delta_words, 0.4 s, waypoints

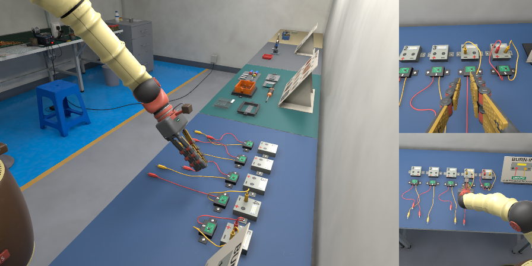R 26 510 702, 62 75 -23, -35 0 -93, 20. Base. Camera 639, 2 50 87, 100 -5 0

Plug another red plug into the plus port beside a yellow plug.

R left 90 down 20 away 37 tipaway 9 tipleft 25 B500500500
